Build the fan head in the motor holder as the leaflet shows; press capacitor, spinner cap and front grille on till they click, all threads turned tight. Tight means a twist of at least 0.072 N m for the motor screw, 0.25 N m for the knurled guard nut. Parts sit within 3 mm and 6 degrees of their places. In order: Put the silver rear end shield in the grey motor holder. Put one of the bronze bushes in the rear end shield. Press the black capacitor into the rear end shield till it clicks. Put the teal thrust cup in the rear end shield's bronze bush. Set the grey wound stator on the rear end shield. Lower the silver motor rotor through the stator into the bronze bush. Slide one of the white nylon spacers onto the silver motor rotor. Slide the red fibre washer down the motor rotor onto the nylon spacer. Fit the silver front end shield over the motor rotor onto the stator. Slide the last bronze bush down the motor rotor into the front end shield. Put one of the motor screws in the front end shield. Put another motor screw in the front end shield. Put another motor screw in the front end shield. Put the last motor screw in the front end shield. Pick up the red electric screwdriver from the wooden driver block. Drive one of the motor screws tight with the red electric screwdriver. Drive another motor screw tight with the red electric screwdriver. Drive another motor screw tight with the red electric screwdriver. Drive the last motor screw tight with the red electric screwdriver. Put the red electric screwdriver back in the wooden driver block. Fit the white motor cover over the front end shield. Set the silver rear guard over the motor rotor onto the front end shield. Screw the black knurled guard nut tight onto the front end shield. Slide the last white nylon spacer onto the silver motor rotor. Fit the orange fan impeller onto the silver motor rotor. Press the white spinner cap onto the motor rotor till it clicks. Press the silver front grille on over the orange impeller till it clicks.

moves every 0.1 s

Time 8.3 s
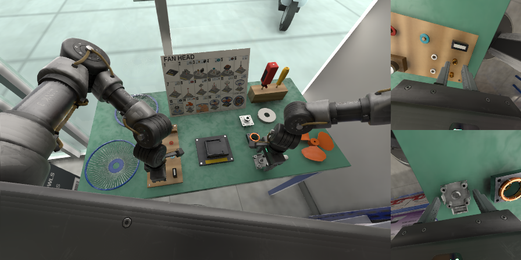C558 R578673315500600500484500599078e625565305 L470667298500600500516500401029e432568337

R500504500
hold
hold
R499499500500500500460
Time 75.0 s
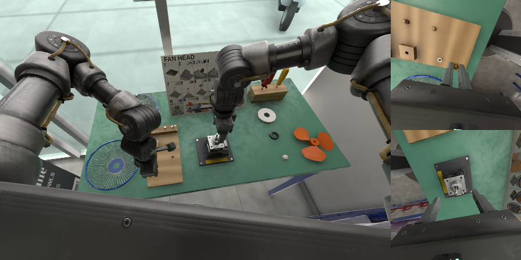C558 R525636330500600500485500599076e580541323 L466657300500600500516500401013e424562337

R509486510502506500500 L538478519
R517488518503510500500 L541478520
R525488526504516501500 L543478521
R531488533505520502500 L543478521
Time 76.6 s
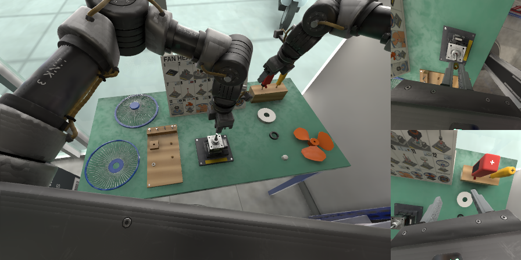C558 R580616389494593536588488546070e614539312 L524631330500600500516500401013e468538333

R535491538506521510500e500507501 L500505500
R530493533506517509500 L500504500
R523497525505514507500 L500502500
R516500518503510504500 L500501500
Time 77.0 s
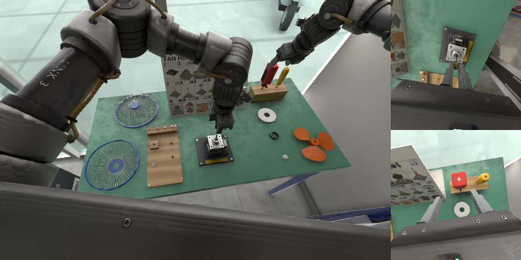C558 R594613403493589545598498520070e613542313 L525633330500600500515500401013e469540333

R507501510502505502500
R502503504501502501500
R500504501
R500503500
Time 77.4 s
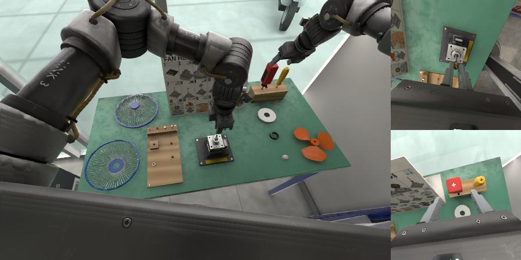C558 R596614406493588546599500515070e612543314 L525633330500600500515500401013e469540333

hold
hold
hold
hold
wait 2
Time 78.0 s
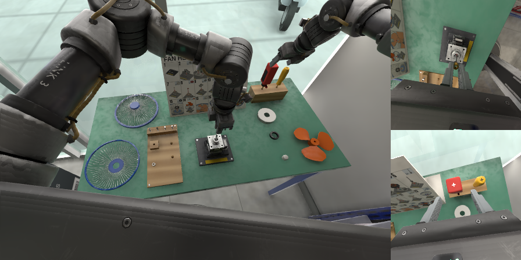C558 R596614406493588546599500515070e612544314 L525633330500600500515500401013e469540333

L500502500
L499504500
L499508500
L499510500
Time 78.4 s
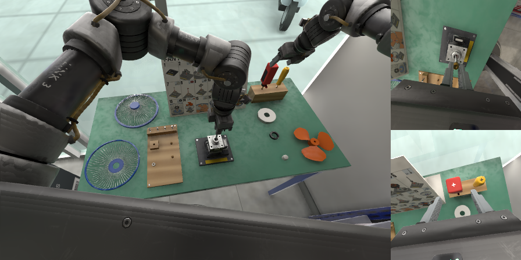C558 R596614406493588546599500515070e612544314 L525635330500600500515500401013e469541333

L499511499
L500511499
L500515500e504506499
L500518500e503510500
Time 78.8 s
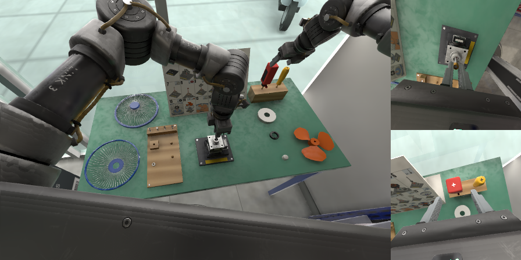C558 R596614406493588546599500515070e612543314 L525640330500600500515500401013e470544333

L500520500e503513500
L500521500
L500517499
L500512499
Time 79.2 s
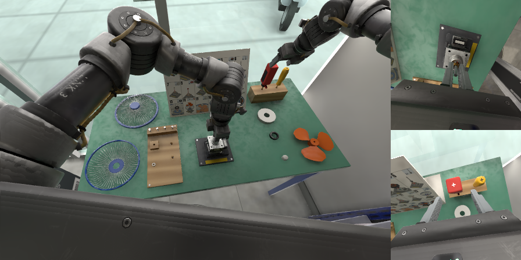C558 R596615406493588546599500515070e612544314 L525649330500600500515500401013e471550333

L501507500
L500504500
L500502500
hold
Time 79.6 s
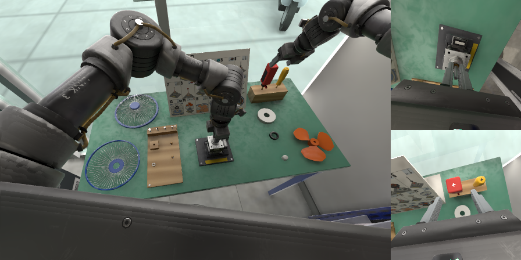C558 R596615406493588546599500515070e612544314 L525651330500600500516500401013e471552333

hold
hold
L500499500500500500510
hold
hold
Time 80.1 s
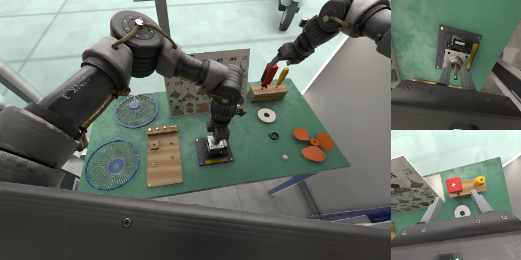C558 R596615406493588546599500515070e612544314 L525650330500600500515500401023e471552333

hold
L500497500
L500491499
L499481499
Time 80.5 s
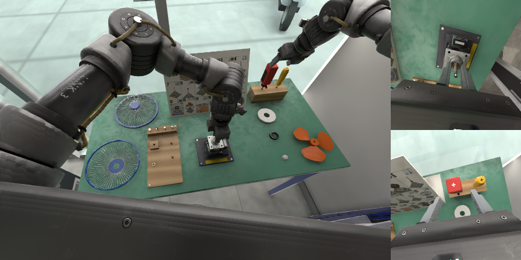C558 R596615406493588546599500515070e612544314 L525648330500600500515500401023e471551333

L499471500
L499470500
L500477500
L496487501500502500500
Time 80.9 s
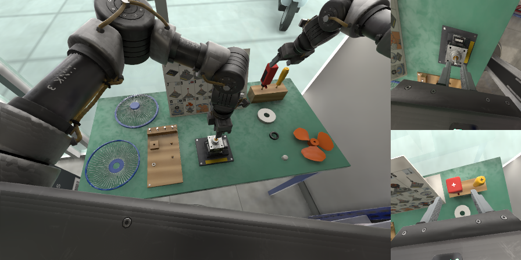C558 R596615406493588546599500515070e612544314 L525637330500600500515500401023e469544333

L492494505500504500500
L483499509500507500500
L475501512500511500500
L467501516500515500500e472492506
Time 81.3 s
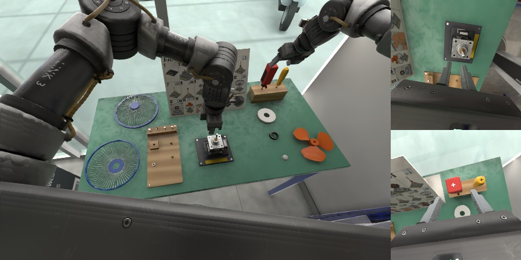C558 R596615406493588546599500515070e612544314 L518637333500600500506500400023e463542335

L461502520500518500500e466491506
L457506522500519500500e462496506
L455512522500520500500e463501505
L456516522500520500500
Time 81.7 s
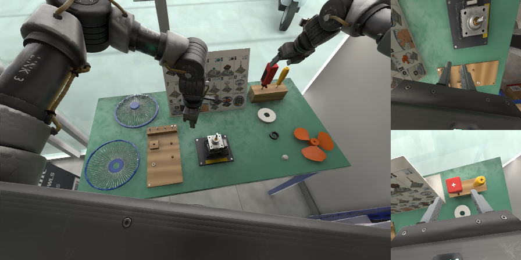C558 R596614406493588546599500515070e612544314 L499640343500600500475500403023e448539337

L456517522500520500500
L457518521500519500500
L461519520500518500500
L467519517500515500500
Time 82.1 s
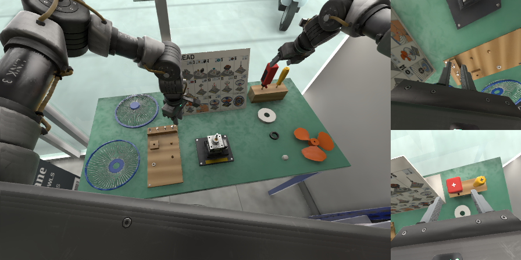C558 R596614406493588546599500515070e612544314 L482648351500600500450500413023e435542338

L473519513500512501500
L482518508500508501500e494508500
L491518505501505500500e498513500
L497516502e495515501
